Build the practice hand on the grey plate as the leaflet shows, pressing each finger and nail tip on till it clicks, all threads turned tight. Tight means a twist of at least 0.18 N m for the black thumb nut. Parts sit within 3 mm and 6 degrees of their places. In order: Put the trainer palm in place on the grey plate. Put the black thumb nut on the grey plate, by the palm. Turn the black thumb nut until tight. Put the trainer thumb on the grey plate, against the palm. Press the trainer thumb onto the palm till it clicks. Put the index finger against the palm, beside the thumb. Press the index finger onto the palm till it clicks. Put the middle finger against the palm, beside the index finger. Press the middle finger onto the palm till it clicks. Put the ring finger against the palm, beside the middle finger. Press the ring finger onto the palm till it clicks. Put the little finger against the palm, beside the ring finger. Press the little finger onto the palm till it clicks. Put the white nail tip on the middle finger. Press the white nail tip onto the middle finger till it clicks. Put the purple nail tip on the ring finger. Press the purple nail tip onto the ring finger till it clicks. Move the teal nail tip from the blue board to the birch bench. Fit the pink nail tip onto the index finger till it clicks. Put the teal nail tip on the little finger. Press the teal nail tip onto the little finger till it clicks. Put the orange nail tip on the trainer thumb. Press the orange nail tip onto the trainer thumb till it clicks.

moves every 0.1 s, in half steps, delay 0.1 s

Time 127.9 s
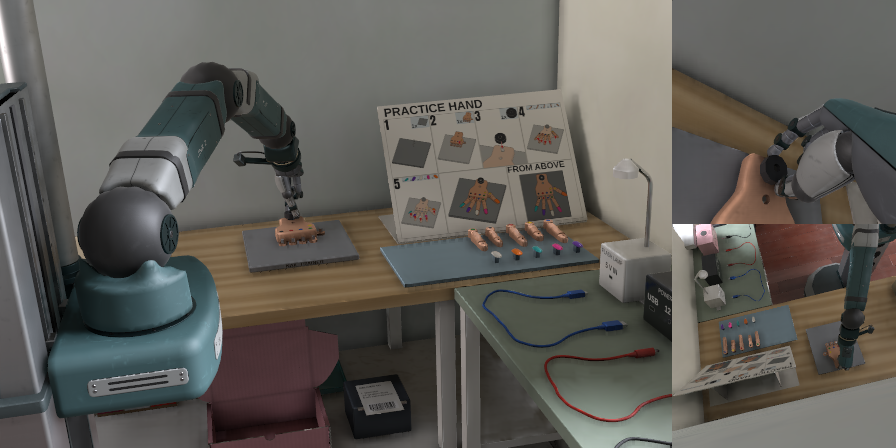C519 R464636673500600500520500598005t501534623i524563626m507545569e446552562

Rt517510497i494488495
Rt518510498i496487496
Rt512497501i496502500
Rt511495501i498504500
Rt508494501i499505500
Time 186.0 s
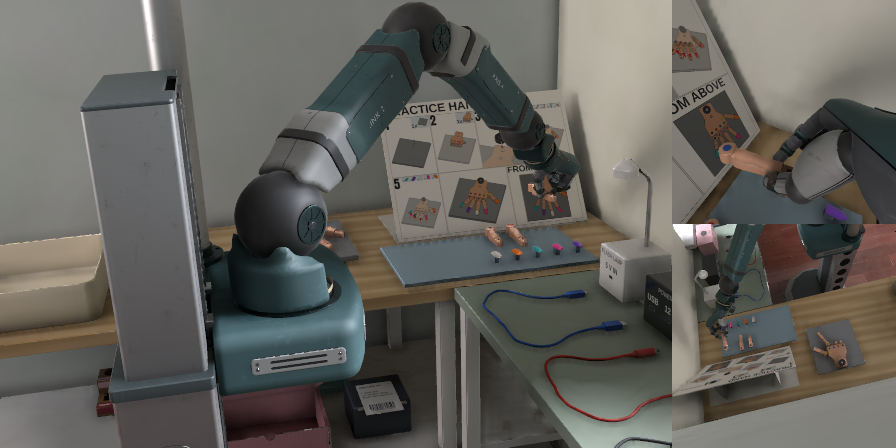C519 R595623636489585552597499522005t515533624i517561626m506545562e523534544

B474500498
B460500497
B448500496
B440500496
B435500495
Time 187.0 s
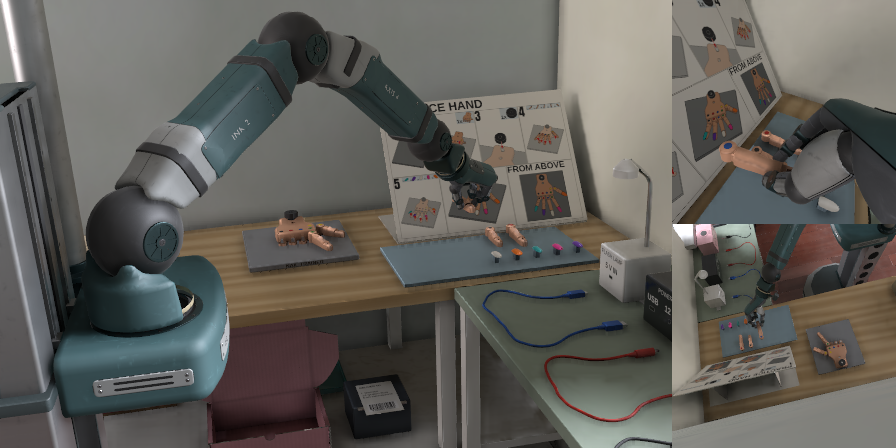C519 R548623626490585553598499521005t516533624i517561626m506545562e473534534

B474500498
B488500500
B491500501
B482500502
B467500502
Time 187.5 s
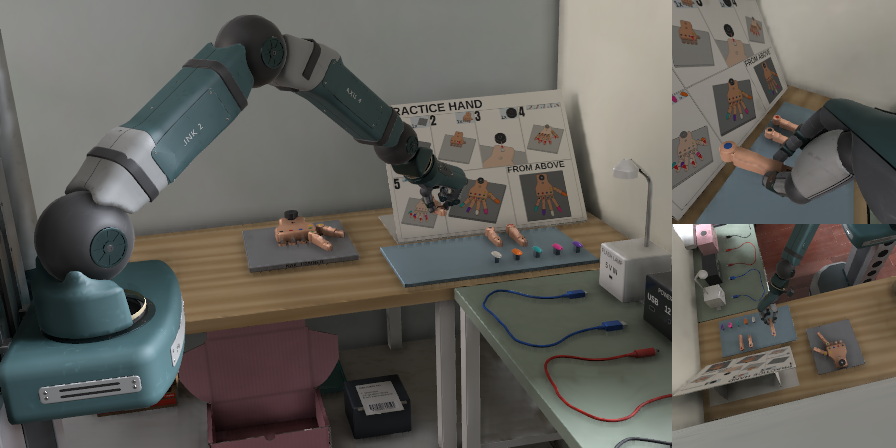C519 R540624623490585552598499520005t516533624i517561626m506545562e464534533

B455500503
B445500503
B438500504
B434500504
B434500504
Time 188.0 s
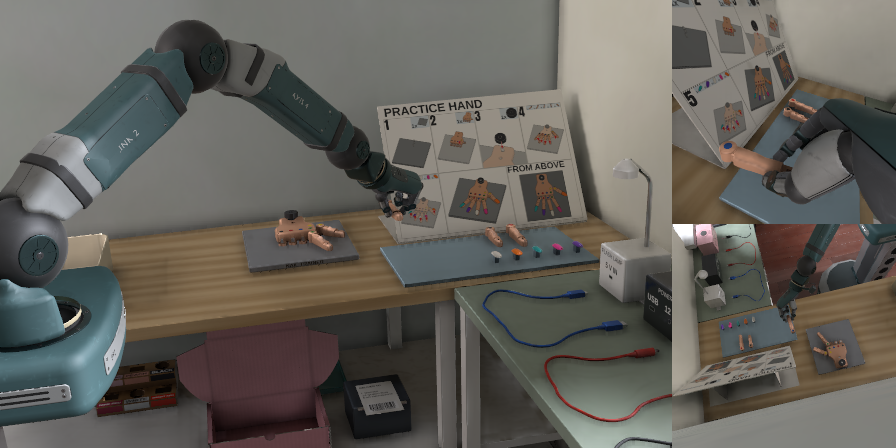C519 R512623621490585552598499521005t516533624i517561626m506545562e435534529

B437500504
B443500504
B452500503
B464500502
B478500501
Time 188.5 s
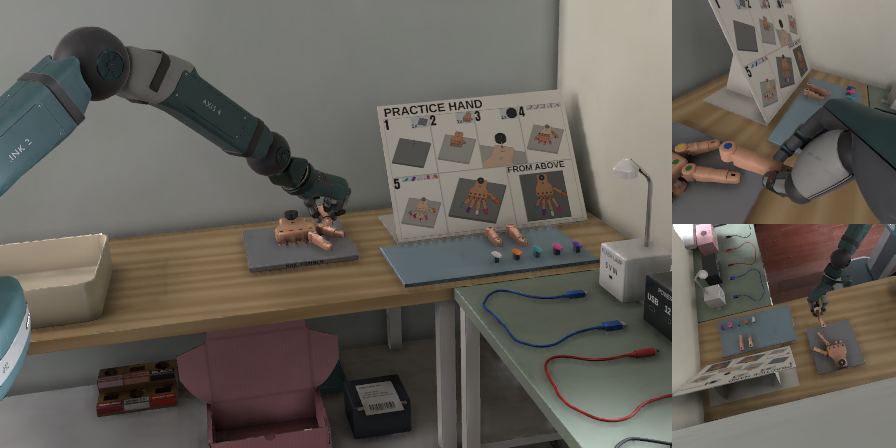C519 R481623618489585552597498522005t516533624i517561626m506545562e408534525

hold
hold
hold
hold
hold
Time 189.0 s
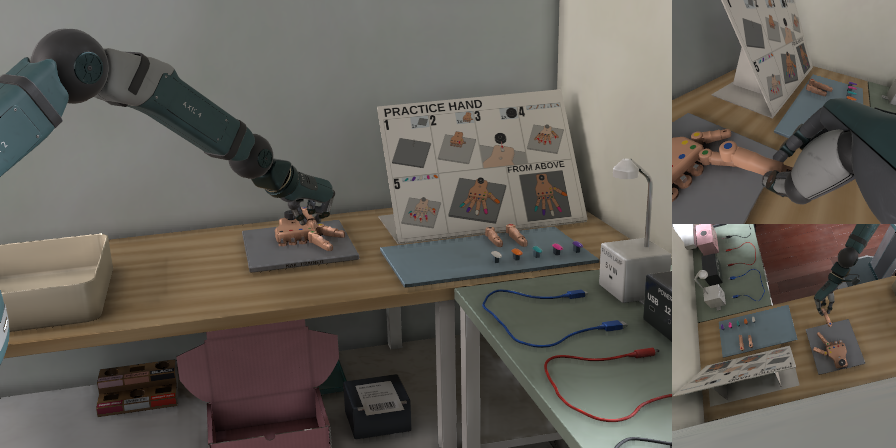C519 R478623617489585552597499523005t516533624i517561626m506545562e406534525

hold
R499508510
R498518520502500502500
R497534536502498502500
R496542547502498502500
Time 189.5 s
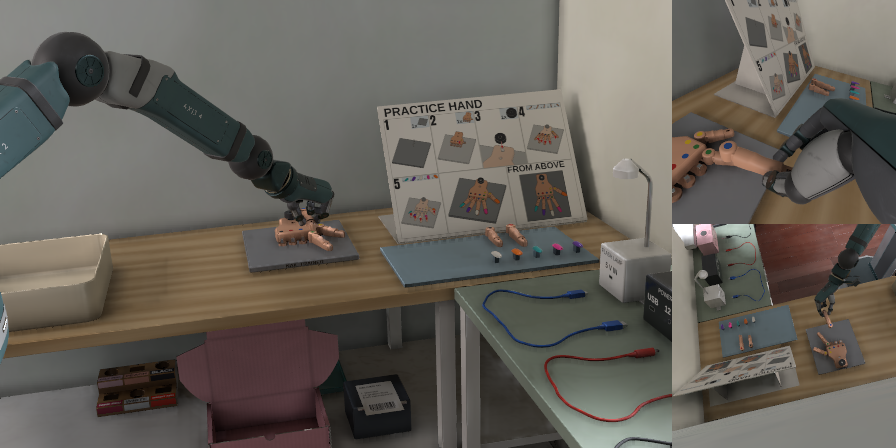C519 R477625620488584553597499523005t516533624i517561626m506545562e407538527

R494544551502498504500
R496540547
R497530534502498502500
R498520522
R499508512502500500500
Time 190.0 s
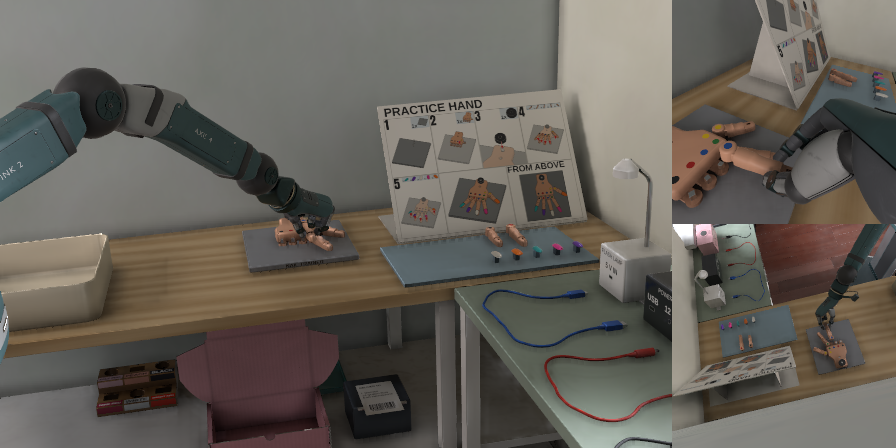C519 R476635631485583553597501525005t516533624i517561626m506545562e408550534

hold
hold
hold
R496504502500498498500
R495510506498496498500
R497514506498496498500
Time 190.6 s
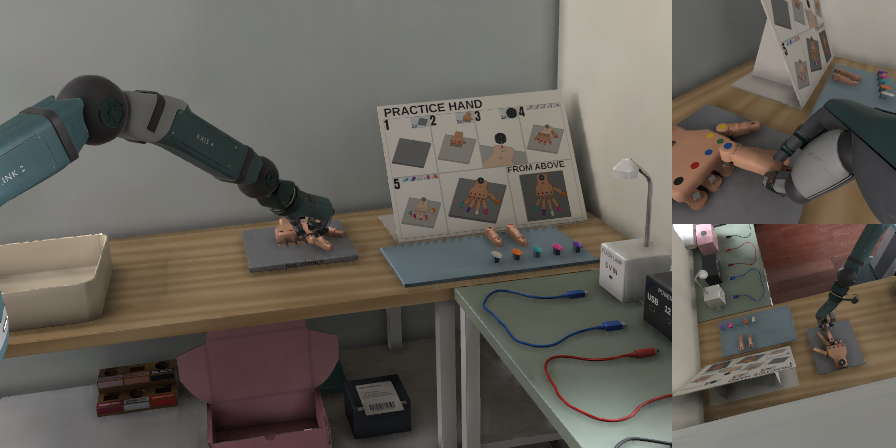C519 R476636632485583554597501525005t516533624i517561626m506545562e408551534

R498514504
R500512502
R500508502
R500508500
R500506500
